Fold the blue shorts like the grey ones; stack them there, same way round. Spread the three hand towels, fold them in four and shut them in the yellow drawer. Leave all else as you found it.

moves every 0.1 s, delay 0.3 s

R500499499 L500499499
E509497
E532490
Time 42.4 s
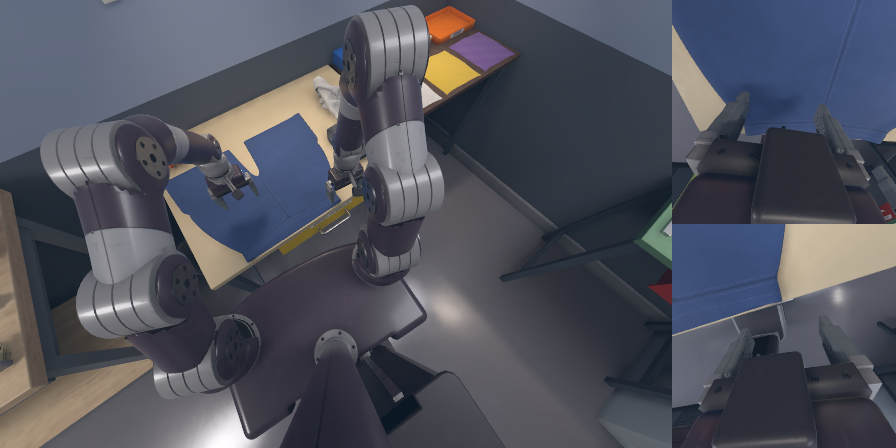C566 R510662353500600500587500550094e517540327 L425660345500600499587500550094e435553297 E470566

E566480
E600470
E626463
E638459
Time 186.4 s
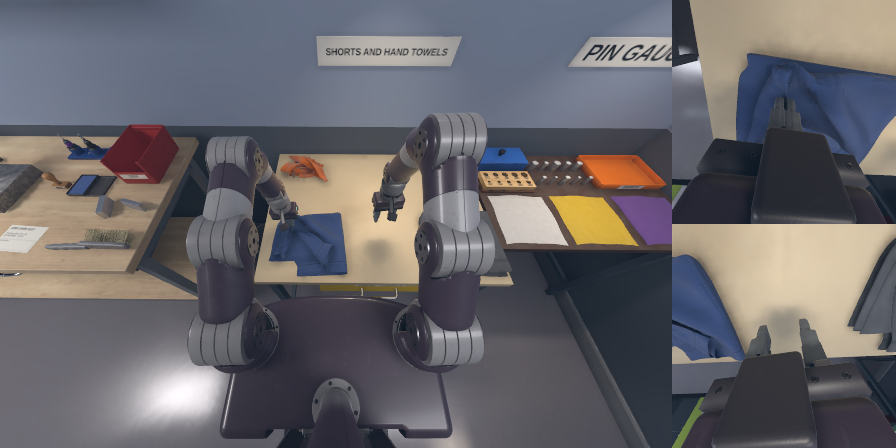C558 R545671366500600500599500514043e547556326 L457693373508599507600492500003e454574337 E500558

R474503487500488501500 L490498500500500490500
R475504487500487501500 L490500500500500488500
R475505488500487501500 L489502500500500487500
R475506488500486500500 L488505500500500486500
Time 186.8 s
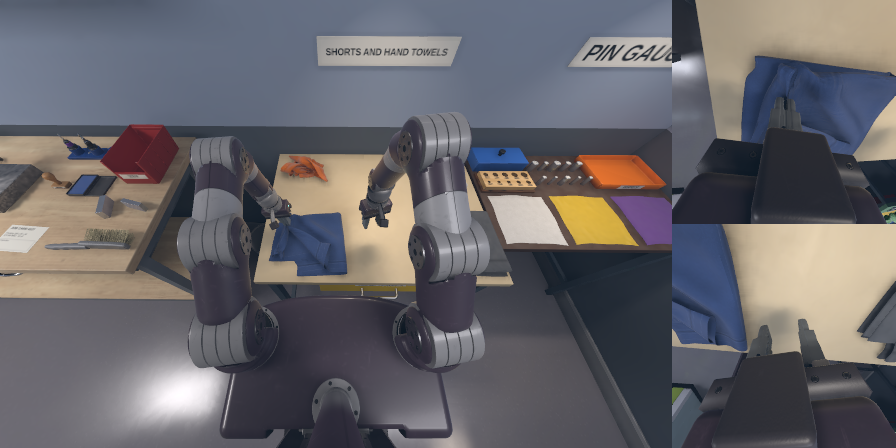C558 R534673360500600499595500533040e540555325 L453691374520598506598480500003e447574336 E500558

R475507488500486500500 L486506500501500485500
R476507488500487500500 L485508500501500486500
R480506490500489501500 L487508500500500488500
R485504493500492501500 L490507500500500491500
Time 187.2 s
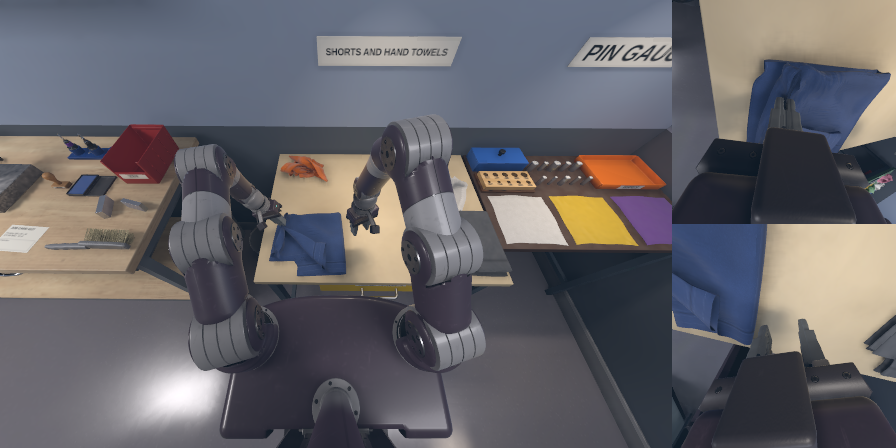C558 R524675356500600499586500551040e533556324 L449693375539592506592461500003e437579336 E500558

R493502496500495501500 L495503499
L499500499
hold
hold
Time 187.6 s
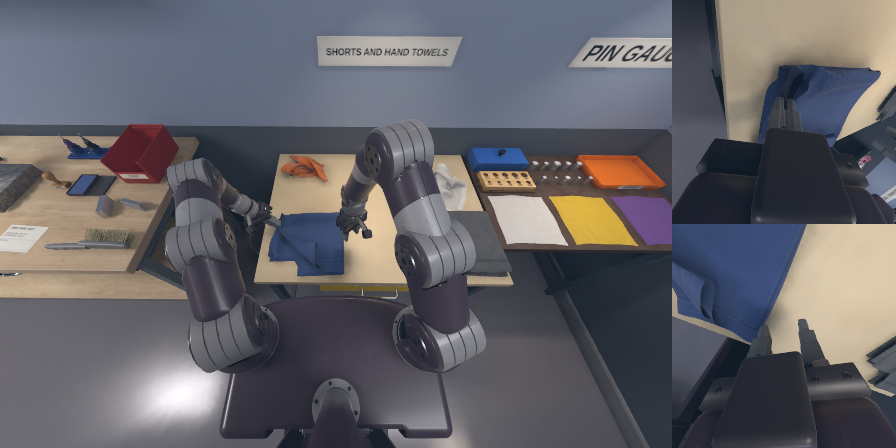C558 R516678353500600500578500562040e528558323 L444696375553584506585447500003e427588336 E500558

hold
hold
hold
hold
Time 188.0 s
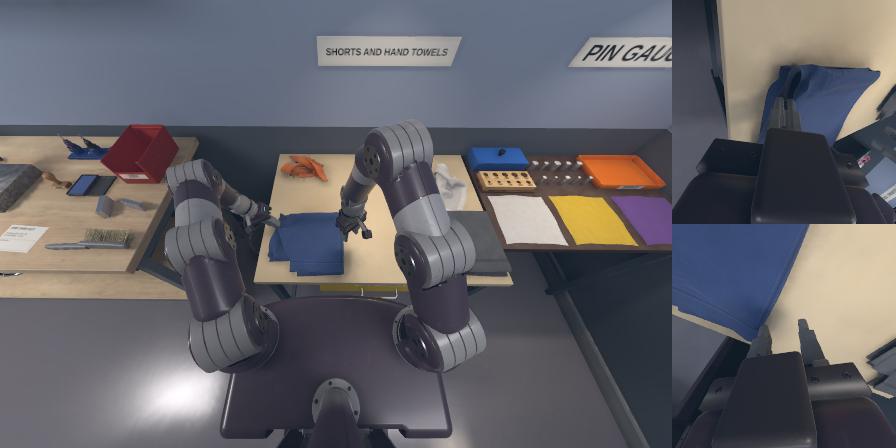C558 R516678352500600499578501563040e527558323 L444696375553585507585447500003e426589336 E500558

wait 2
L506497500
L510495500
L508496499
L504498499500499500500
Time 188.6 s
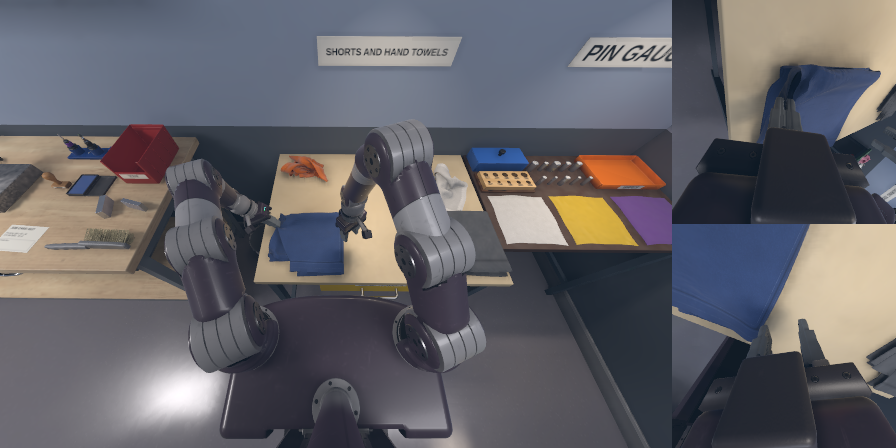C558 R516678352500600499578501563040e527558323 L444696375553585507585447500003e427589336 E500558

hold
hold
L500499499500500500540
L500499499500500500540
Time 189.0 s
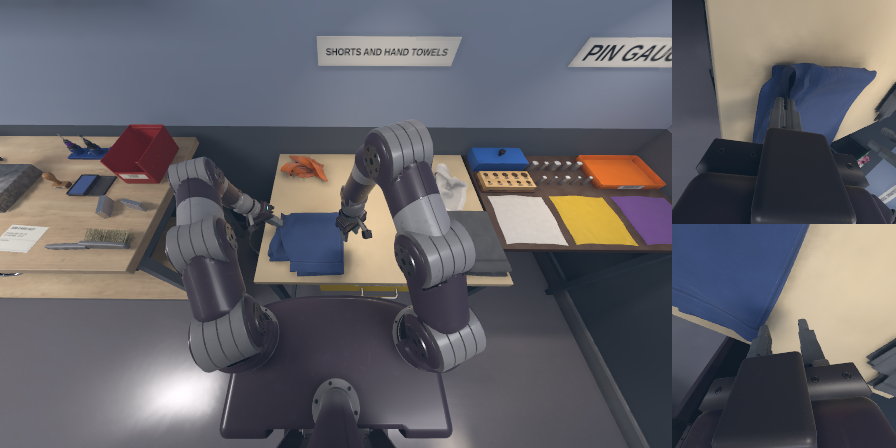C558 R516678352500600499578501563040e527558323 L446695375553585507585447500003e428587336 E500558

L501498499500500500530
hold
L501499499
hold
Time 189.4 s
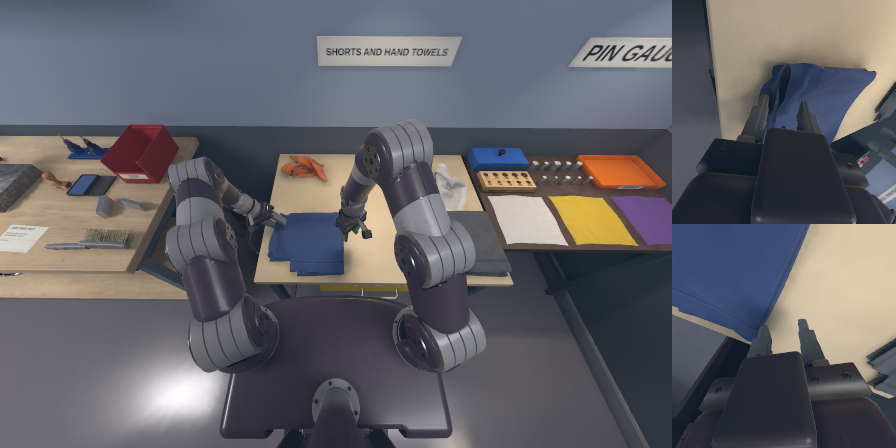C558 R516678352500600499578501563040e527558323 L446695375553585507585447501044e428587336 E500558

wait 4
L502498499
hold
hold
hold
R504499500500504500500 L496497499501500501500
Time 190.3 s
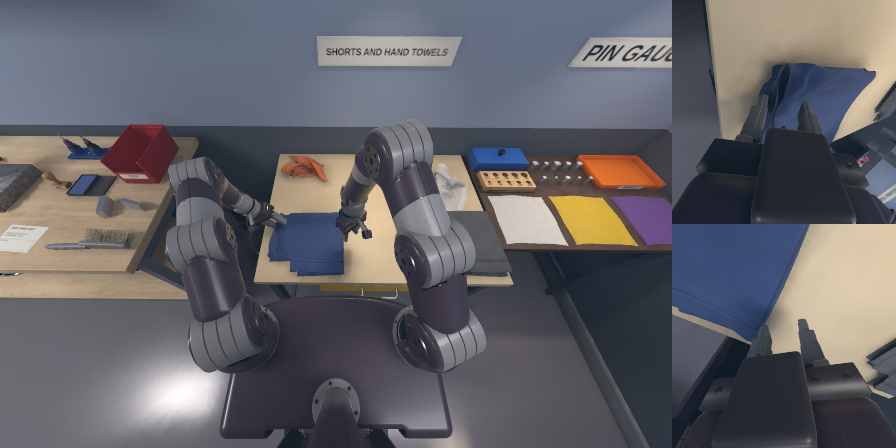C558 R516678352500600499578501563040e527558323 L446695375553585507585447501045e428587336 E500558

R508498500500508500505 L492495500
R512496501500511500500 L488491500500500502500
R515495502500513499505 L486488500500500503500
R517495504501515499500 L486486498500501504500
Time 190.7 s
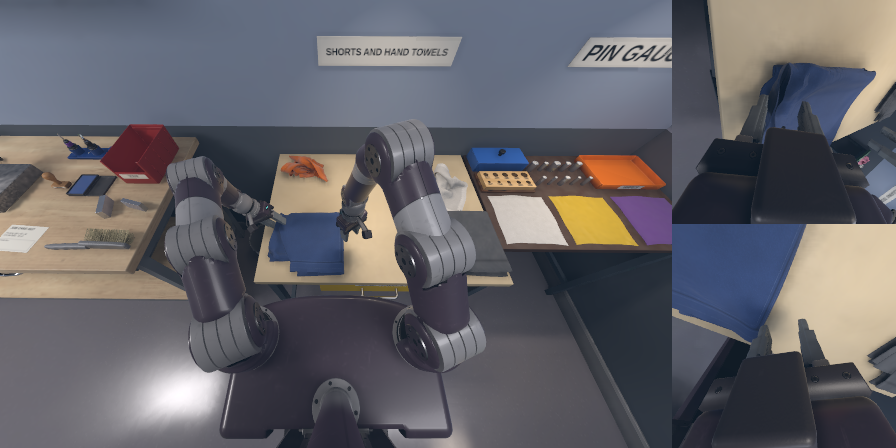C558 R517678353500600499580501560040e528558323 L445694375552585507585447500045e428587336 E500558

R518496504501516500500 L487485498500501504500
R518496504500515500500 L489484497500500506500
R519495505500515500500 L490482495501500508500
R519495506500515500500 L491481491501500511500
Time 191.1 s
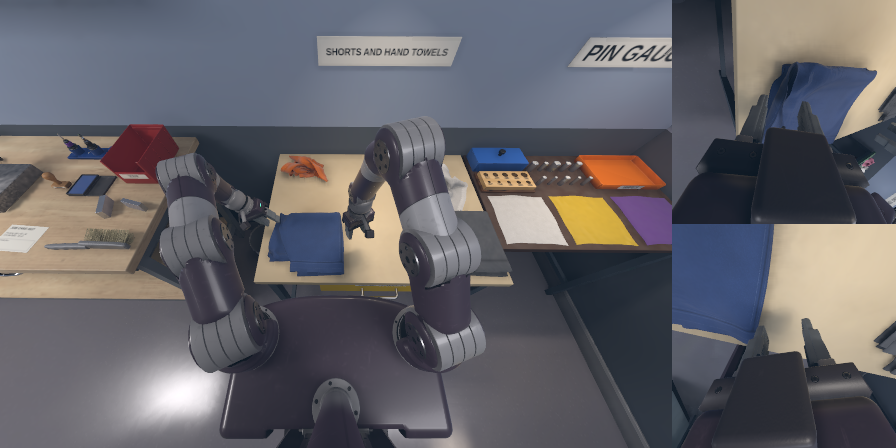C558 R523676354500600500590500543049e531557323 L439690375549587507587451500045e426583334 E500558

R519495506500516500500 L491480487501499513500
R520495506500515500500 L492478484501499514500
R520496507501514500500e508500500 L492477481501500514500e512466487
R517496506501512499500 L494480483501500512500
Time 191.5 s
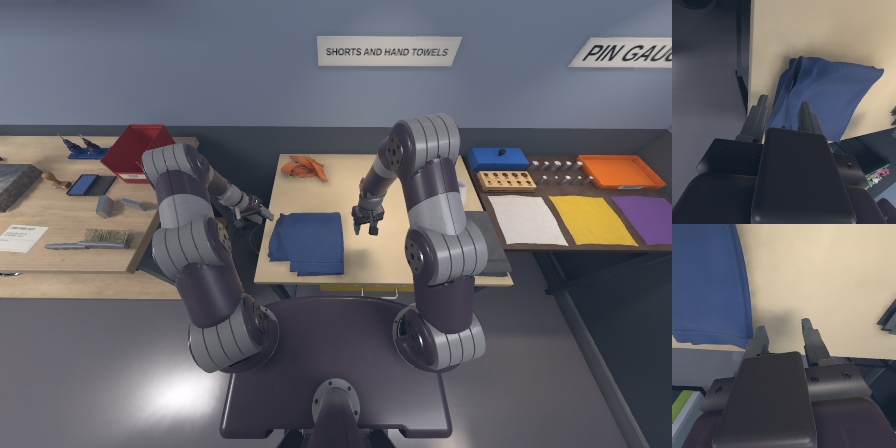C558 R530675356500600499597500522049e536556324 L435683373537592509593463499045e428574331 E500558

R513497505500510499500 L496484486501500509500
R507498502 L499492491
R503499501500502500500 L500497496
hold
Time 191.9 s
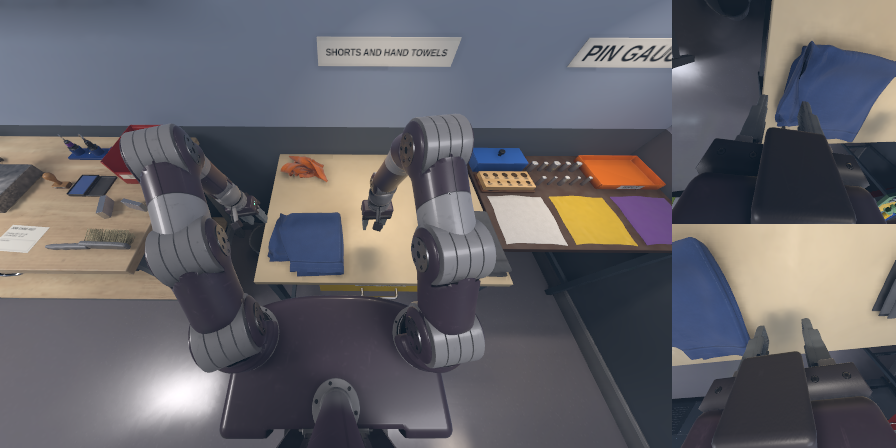C558 R537673359500600500600500503049e541556324 L431675366520597511598480500045e432561325 E500558

hold
R498501493501499502500 L510499502499500501500
R497503488502500504500 L521499505499500502503
R496505483503500506500 L532500509498500503500
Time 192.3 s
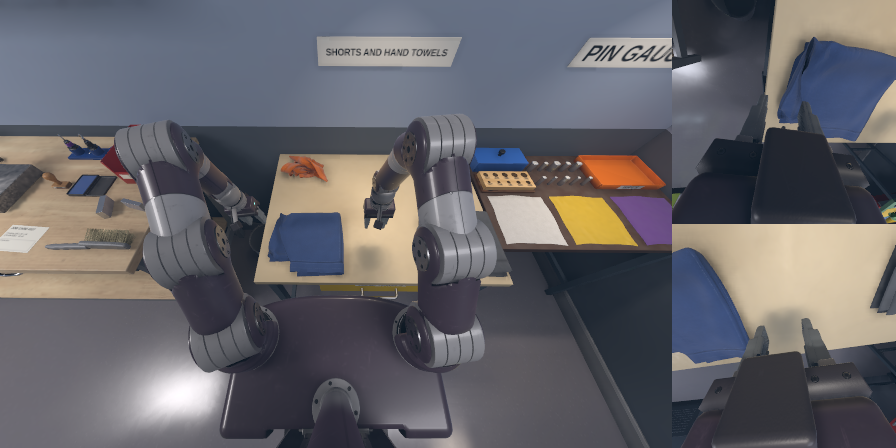C558 R538673360500600500600500500049e542556325 L431673365518598511598482499045e433558323 E500558

R495506480503500507500 L539500511498500504500
R493506479503500508500 L543500512498500504500
R493507480503500508500 L543501511498500503500
R492507481503500508500 L543502509498500503500
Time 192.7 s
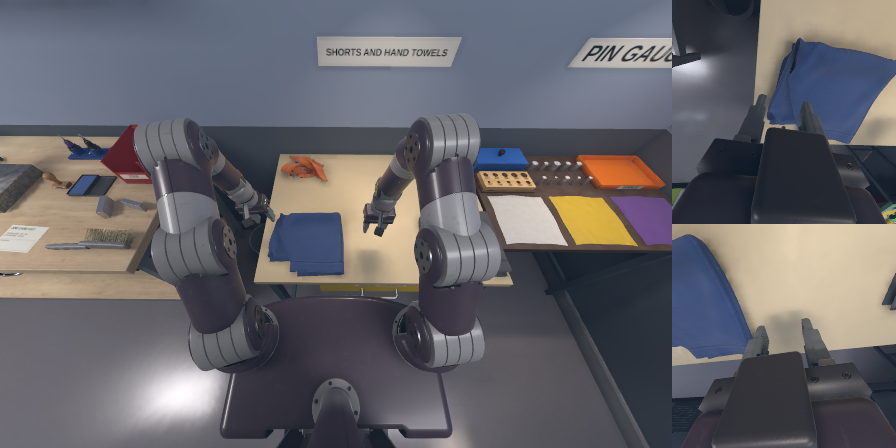C558 R537675355494600503600506500049e543555324 L440674368514599508599486500048e439558325 E500558

R491507483503500508500 L543502509498500503503
R490507483504500508500 L543502508498500503500
R490507483504500508500 L543503507498500503500
R489507483503501507500 L544503506499500502500
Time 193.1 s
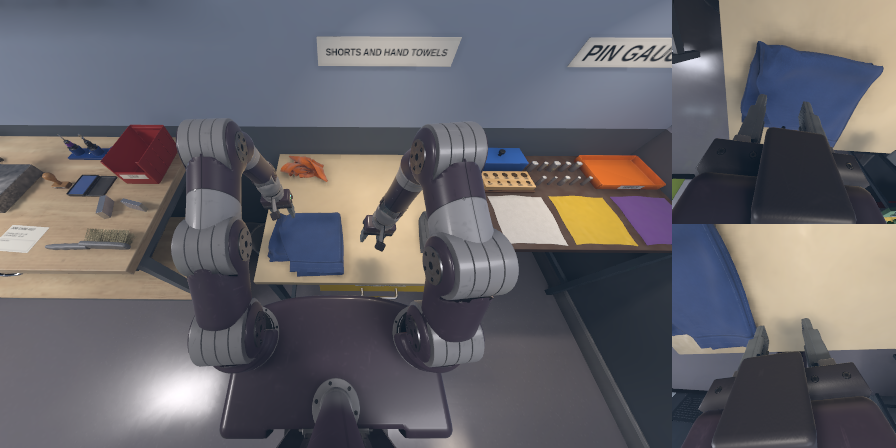C558 R533678347484598507599516500049e544556320 L458675372508600505600492500049e452560329 E500558

R488508484502501506500 L546503507499500502500
R485508485502501506500 L546504506
R483507486502500506500 L546506505499500501500
R481507487502500505500 L545507504499500501500
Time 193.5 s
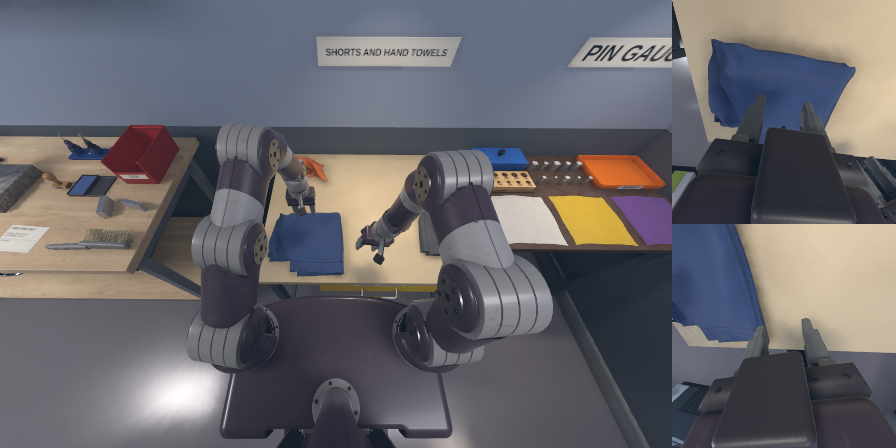C558 R529682341474596512597526500049e546560311 L476676376504600502600496500051e465564331 E500558

R480509488502501505500 L542508503499501501500
R479512490502501505500 L538512502
R480514492502500504500e492515499 L533516501499500500500
R482515494 L524519500
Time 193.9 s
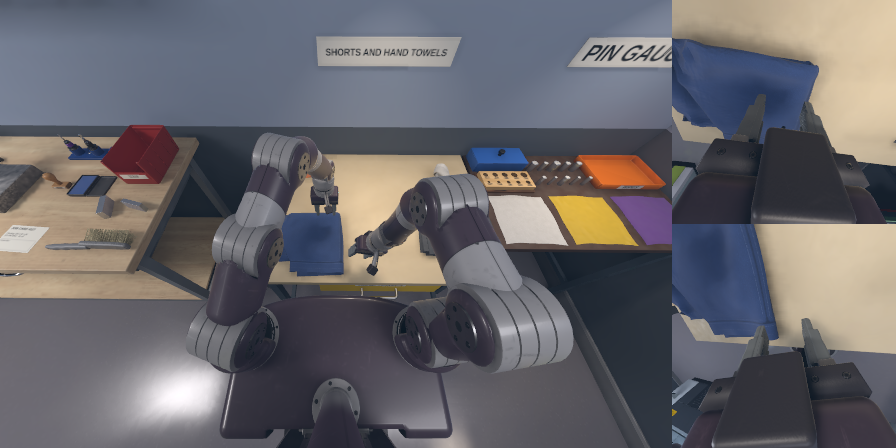C558 R521685336467593515594533500049e544566303 L495679378500600500600500500051e477570333 E500558

R486514497e491512506 L515520500
R491509498e494509504 L507513499e504512503
Re498503502 L502504499
L500499499501500500500
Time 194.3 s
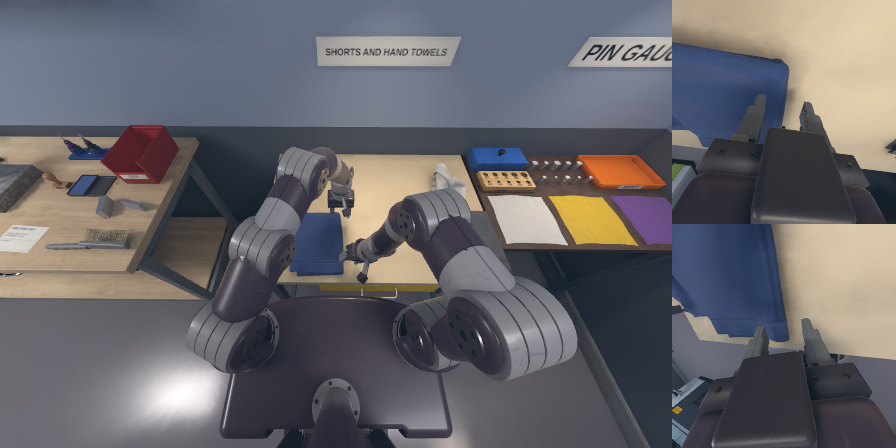C558 R514691333463591517593537501049e541572301 L508686379499600499600501500051e486579334 E500558

hold
hold
hold
hold
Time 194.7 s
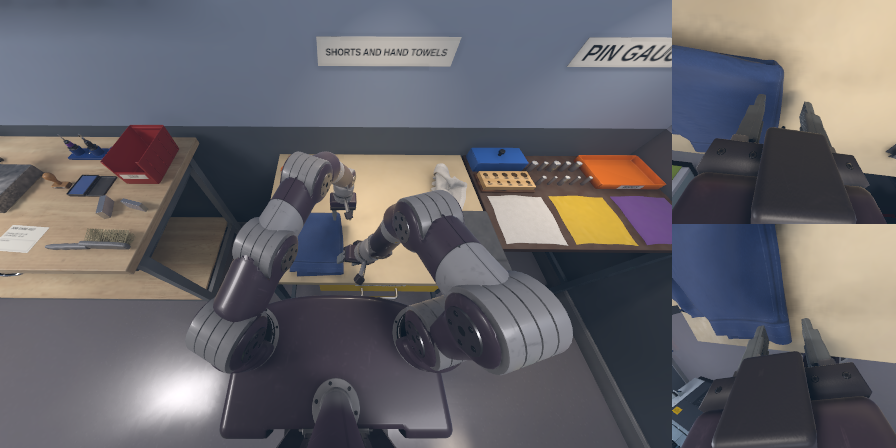C558 R512693333463591517593537501049e539574302 L509689379499600499600501500051e488583334 E500558

L498499499
R499500499 L498499499
hold
R499499499
hold
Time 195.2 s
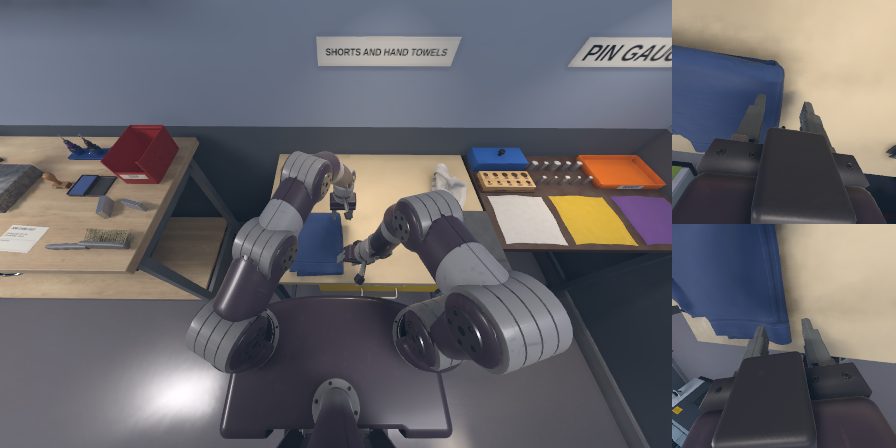C558 R512693333463591517593537501049e539574302 L509689379499600500600501500051e488582334 E500558

hold
R499500499 L499500499
R498502499 L499503499
R498503499 L498505499
R498503499e498503504 L498505499
R498502499e498502504 L499504500
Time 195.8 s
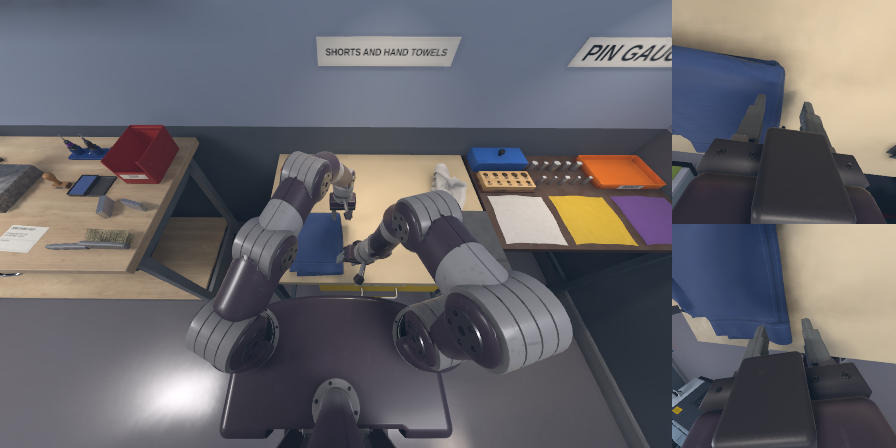C558 R512693333463591517593537501049e539574302 L508689379499600500600501500051e487582334 E500558

R498502499500501500500e498503503 L499505500
R498503499e499502503 L499505499
R498503499e499502504 L498505499
R498503499 L498505499
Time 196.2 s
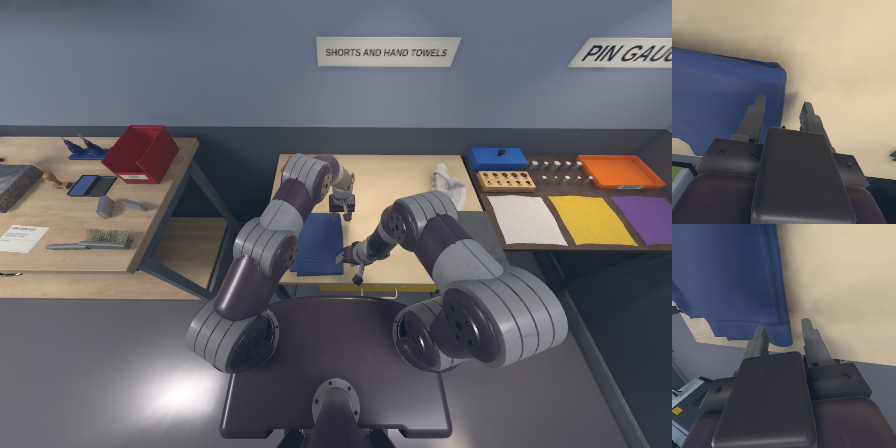C558 R511695333463591517593537501049e538576303 L508692379499600499600501500051e487584335 E500558

R498503499 L498505499
R498502499 L499504499
R498502499 L499505499
R498503499 L499505499
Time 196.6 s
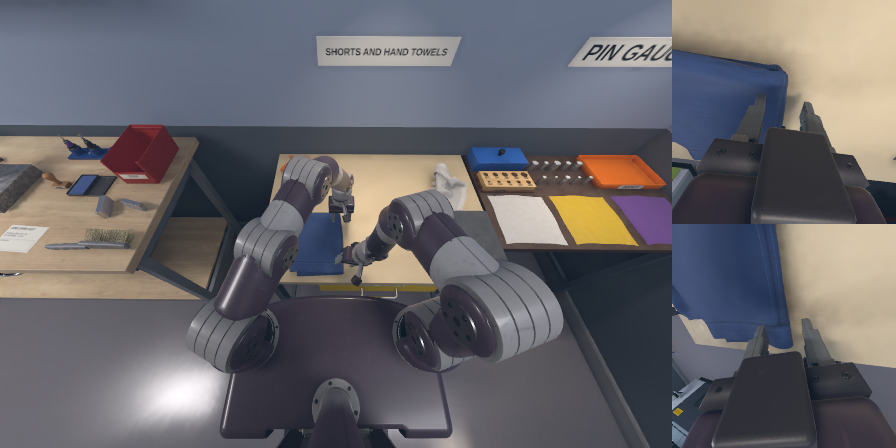C558 R511696333463591517593537500049e537576304 L507694379499600499600501500051e487586335 E500558

R498503499 L499505499
R498503499e498503504 L499505499501500499500
R498503499e498503505 L498505499
R498503500e498502506 L498505499
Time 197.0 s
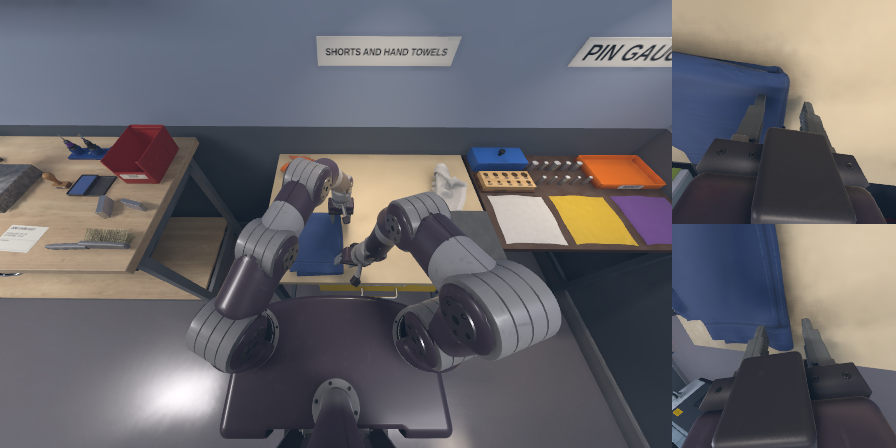C558 R510698333463591517593537500049e537578304 L507696379499600499600501500051e487588336 E500558

Re499501504 L499503499
hold
hold
hold
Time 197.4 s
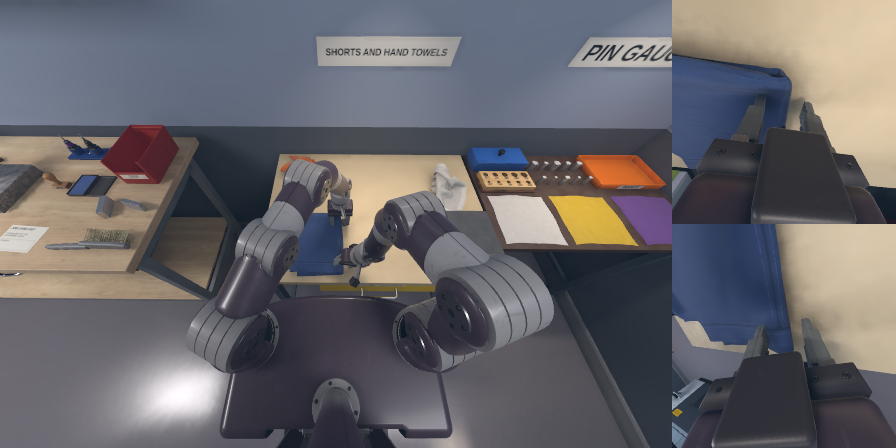C558 R509699333463591517593537500049e536579306 L507699379500600500600500500051e487589336 E500558

hold
R499500499
hold
L500499499
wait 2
R500499499500500501491 L500499499500500500489
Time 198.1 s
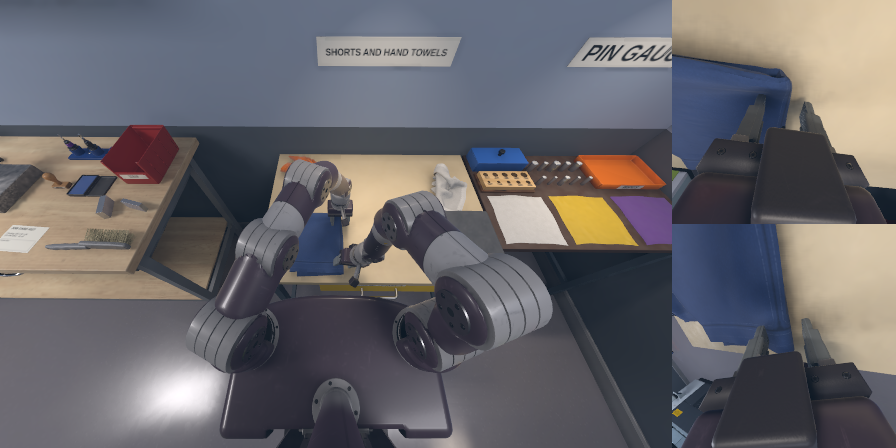C558 R509700333463591517593537500049e536580306 L507699379500600500600500500051e487590336 E500558

L500500499
R500500499501500500490 L499501499500500500479
R500501499e499501503
R500501499500501500490e497501507 L499501500500500500490e500501500
R500502499e498501506 L499501500
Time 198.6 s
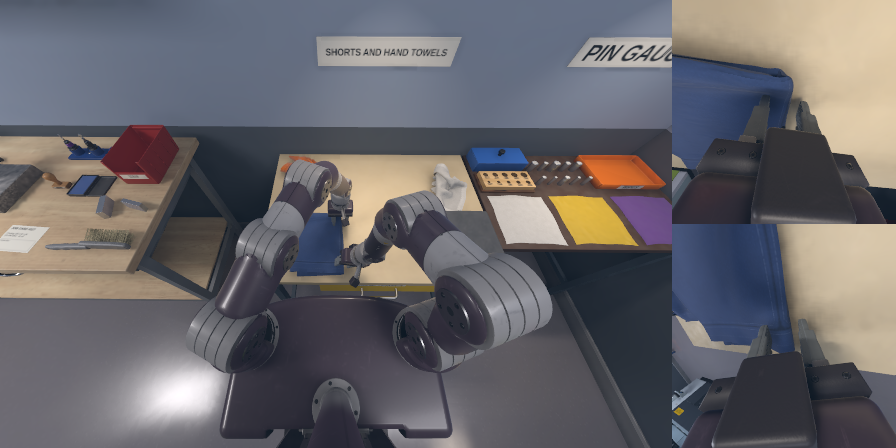C558 R509700333463591517592538500031e536580306 L507699379500600500600500500030e487590336 E500558

R499502499500500500490e498502504 L499502499500500500492e499502500
R499500500500500500490e498501504 Le500501499
R500500499500500500495e499500503 L499499499500500500494
R500501499500500500495e500501502 L499499499500500500494
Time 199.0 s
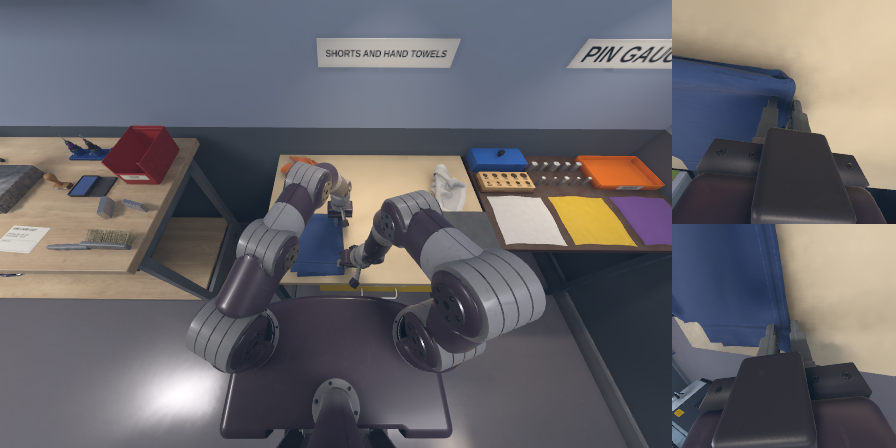C558 R509701333463591518593538499011e536581308 L506701379500600500600500500012e487591337 E500558

R500501499e500502502
Re500501501
hold
R499500499500500499490
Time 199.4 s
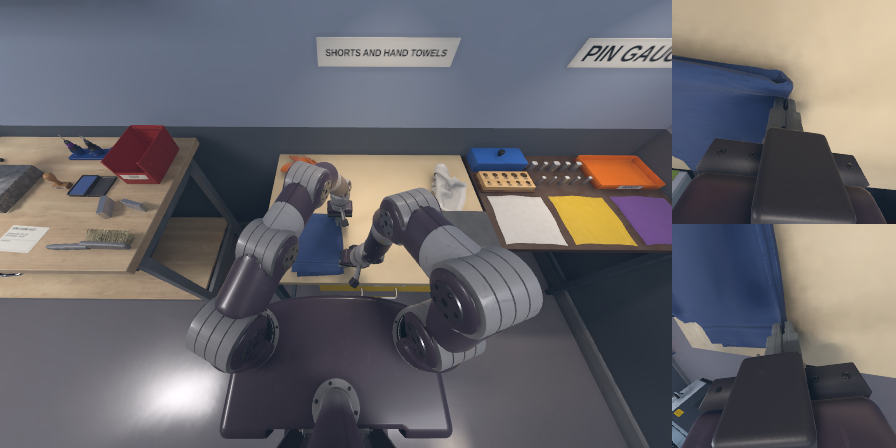C558 R509701333463591518593538500005e535581309 L506700379500600500600500500005e487591337 E500558

hold
hold
R500501499
hold
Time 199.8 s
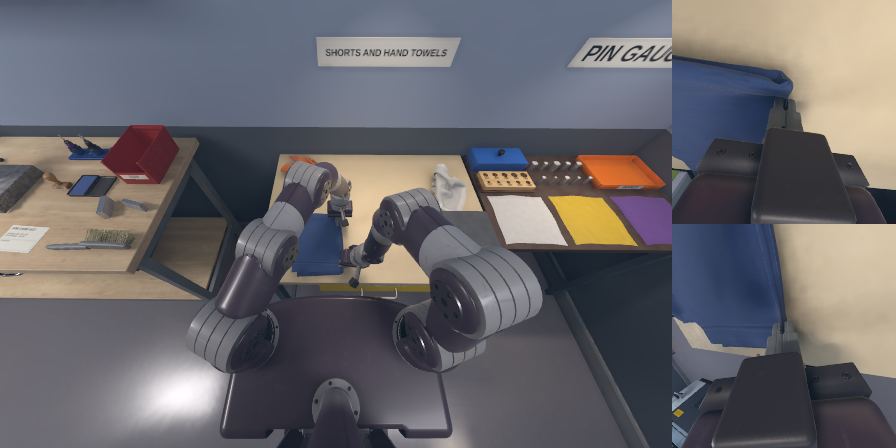C558 R509701333463591518593538499004e535581309 L506700379500600500600500500005e487591337 E500558

hold
R500496499 L500495499
R501490499 L501489499
R502484499500499500500 L503483499
R503481498 L505480499
R505480498 L507479499
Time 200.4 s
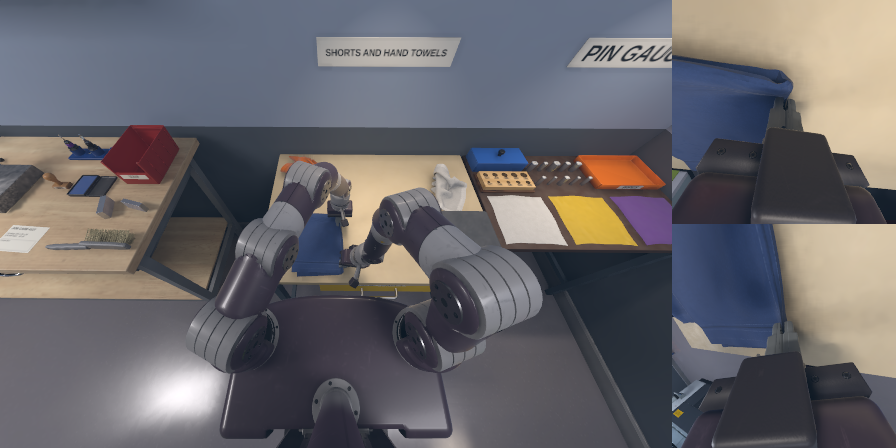C558 R509701333463591518593538499004e535580308 L506700379500600500600500500005e487590336 E500558

R506480499 L509480499
R508481500 L512481499
R510482499 L513482499
R509485499 L512485500
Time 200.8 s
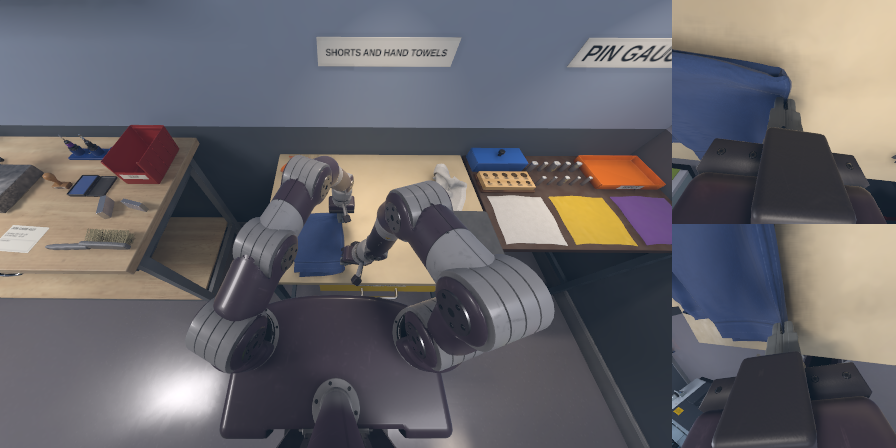C558 R511694333463591518593538500004e537573307 L508692379500600500600500500004e488585335 E500558

R507489499 L510489500
R504494499 L505494499
hold
hold
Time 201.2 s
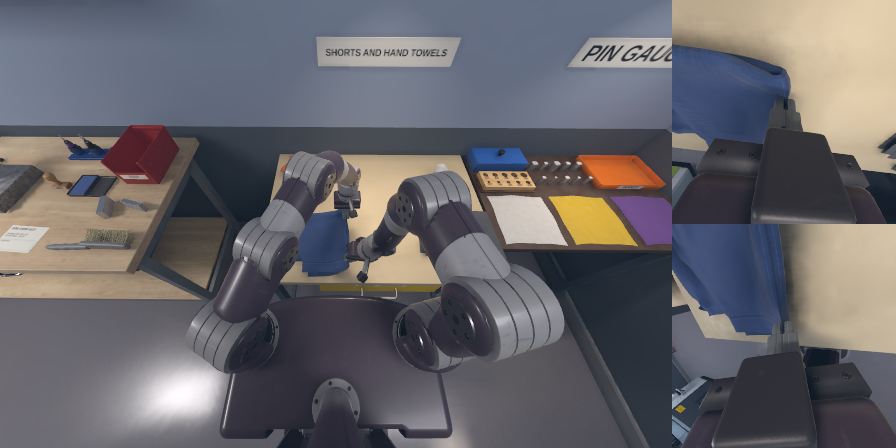C558 R514686333463591518593538500004e540566306 L513685379500600500600500500004e490581333 E500558

hold
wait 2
B500496500
B500488500
B500479500
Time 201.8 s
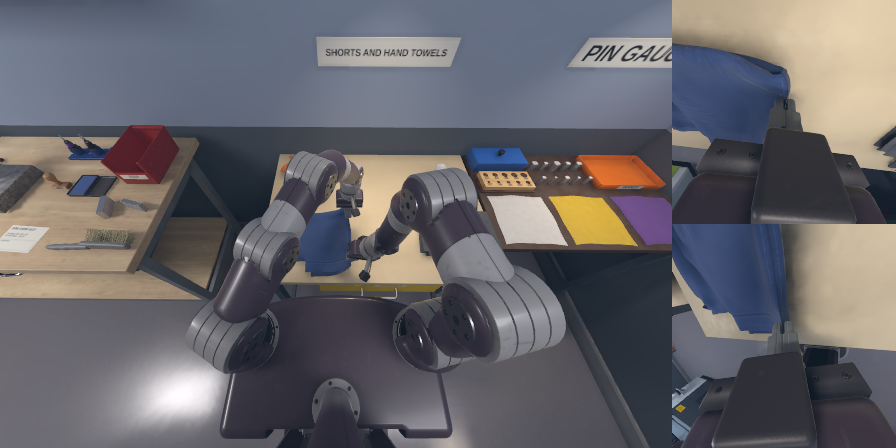C558 R515685333463591517593538500004e541565305 L515684379500600500600500500004e490581332 E500558

B500471500
B500463500
B500455500
B500448500
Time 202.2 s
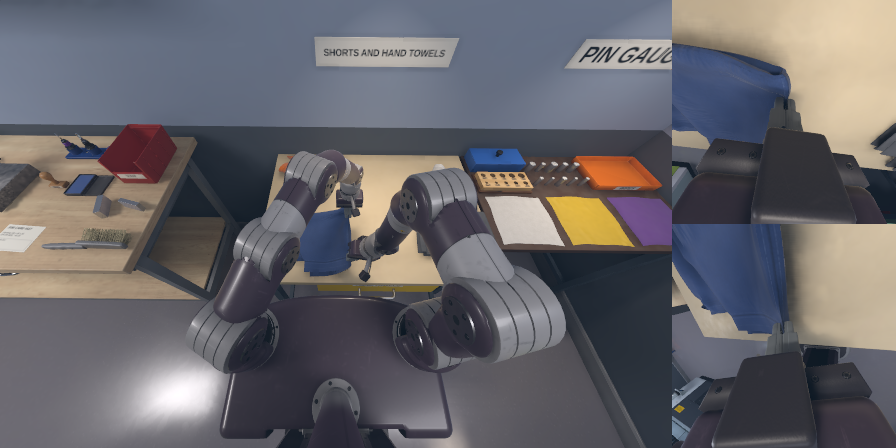C558 R516685333463591517593537500004e542565305 L515684379500600500600500500004e492581332 E500558

B500443500
B500438500
B500433500
R501499499 B500429501
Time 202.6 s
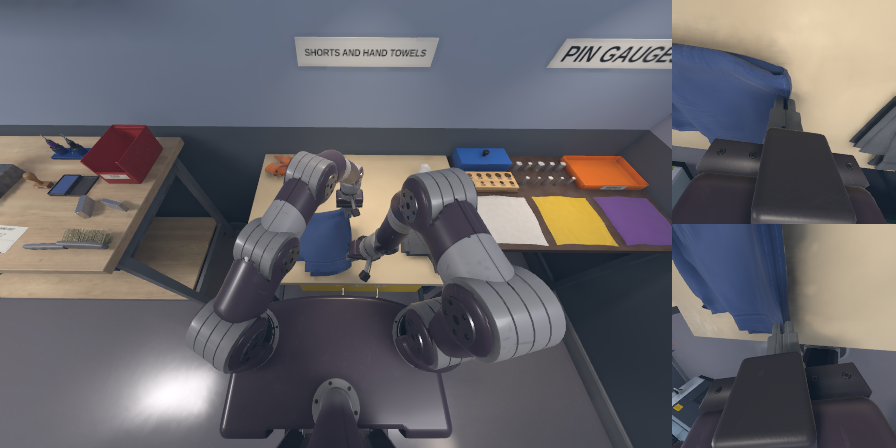C558 R516685333463591517593537500004e542565305 L515684379500600500600500500004e491581332 E500558

B500428500
B500427500
B500427500
B500429500
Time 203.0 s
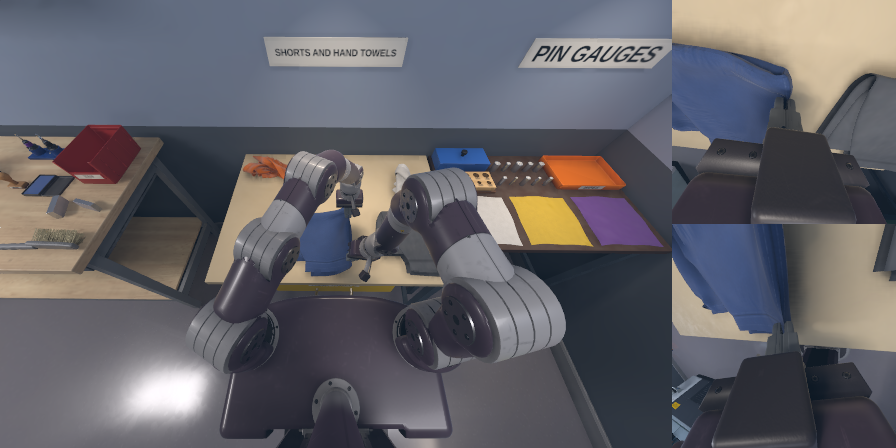C558 R516685333463591517593538500004e541565305 L515684379500600500600500500004e490581332 E500558

B500430500
B501433500
B501437500
B500443500
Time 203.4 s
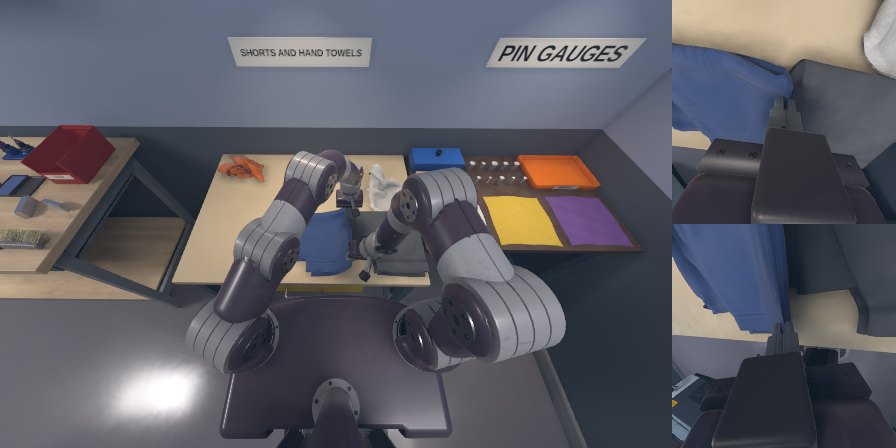C558 R515685333463591517593538500004e540565305 L515684379500600500600500500004e490581332 E500558

B500449500
L498498499 B500455500
B500462500
B500470500
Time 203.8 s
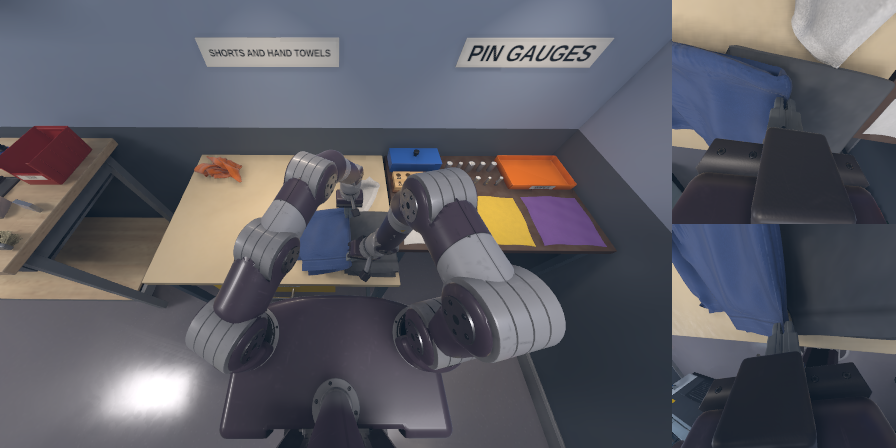C558 R515685333463591517592538500004e540565305 L514684379500600500600500500004e489581332 E500558

B500479500
B500487500
hold
hold
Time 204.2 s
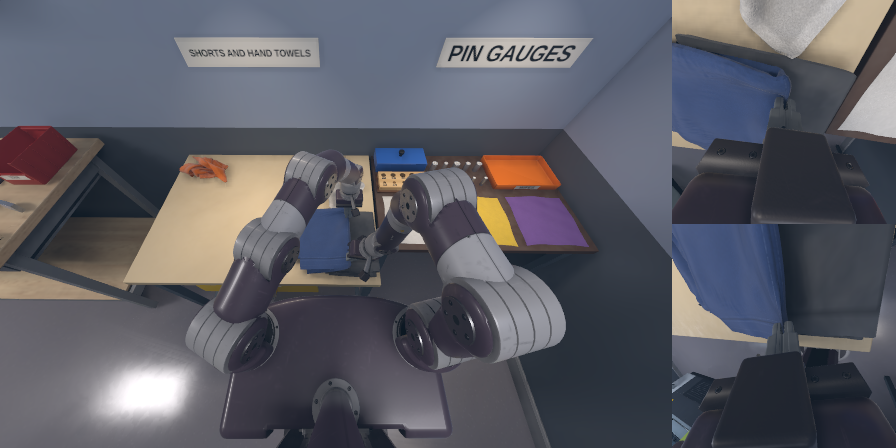C558 R515685333463591517592538500004e539565305 L514684379500600500600500500004e489581332 E500558

hold
hold
hold
hold
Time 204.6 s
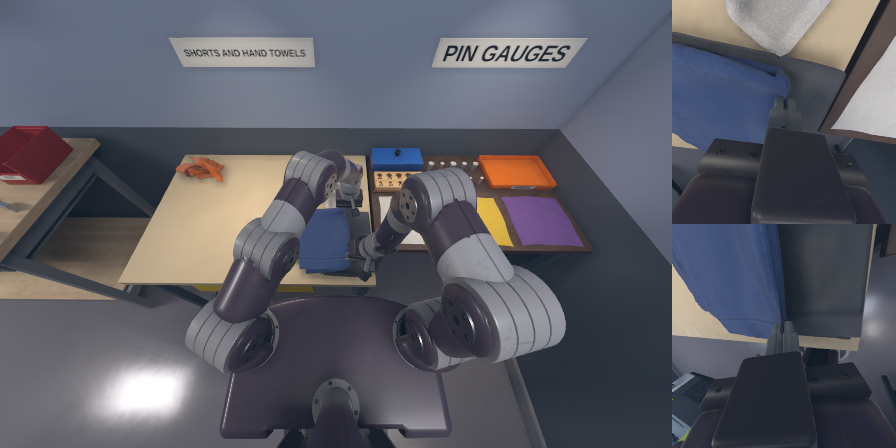C558 R515685333463591517593538500004e540565305 L514684379500600500600500500004e490581332 E500558

hold
R499499499
hold
R502499499 L502499499
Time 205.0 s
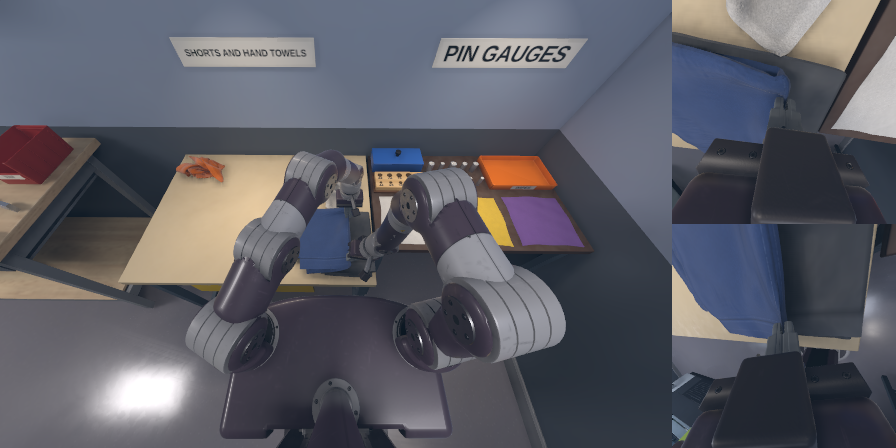C558 R515685333463591517593538500004e540565305 L515684379500600500600500500004e490581332 E500558

R508499499 L508499499
R514500500 L514500500
R520502500 L519501500
R522503500 L522502500
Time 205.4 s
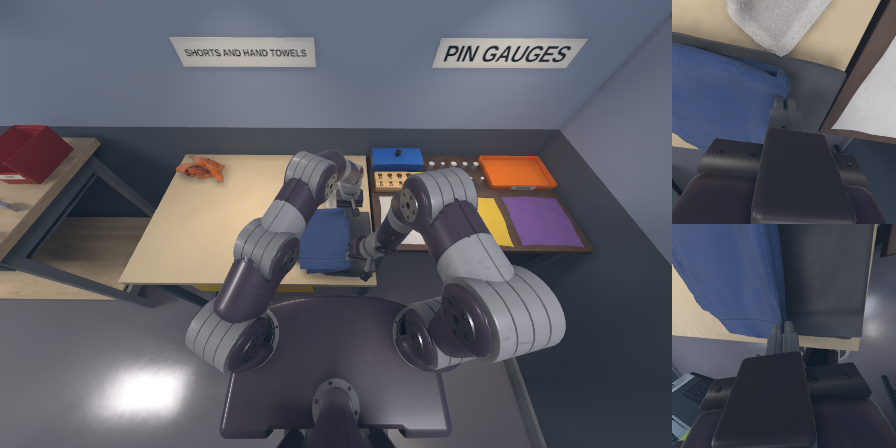C558 R516685333463591517593538500004e541565305 L515684379500600500600500500004e490581332 E500558

R522504501 L522502501
R521505501 L521503500
R520506500500500499500 L519505500
R519507500 L519507500
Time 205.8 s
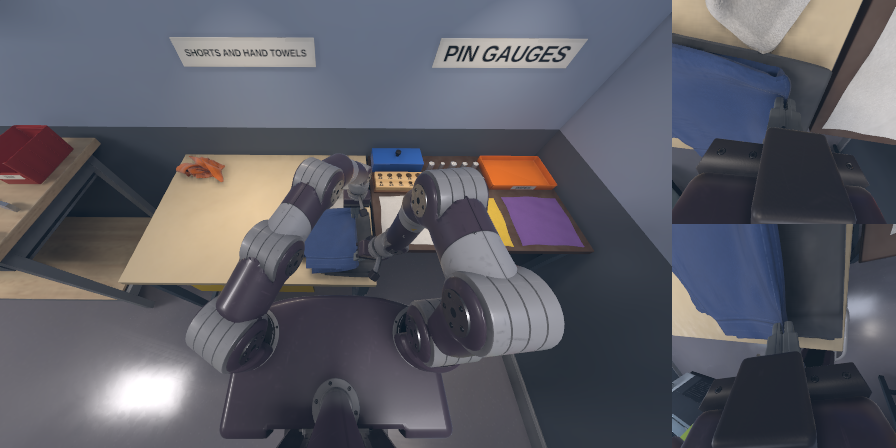C558 R523686333462591517592538500004e546566307 L522685379500600500600500500004e494585332 E500558

R518510500 L518510500
R516511500 L516511499
R513510500 L512510499
R508506499 L507507500
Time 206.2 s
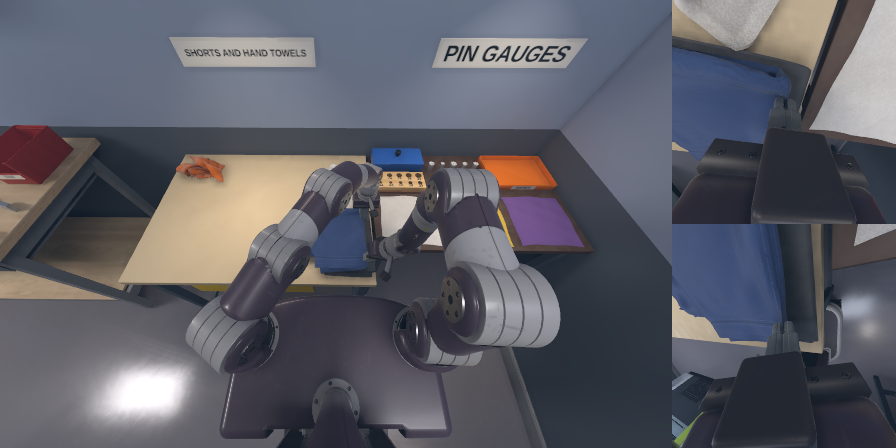C558 R531689334462591517592538501004e552568309 L531687380499600500600501500004e499592331 E500558

L503503499
R500500499
R499500499500500499500
L500500499500500499500
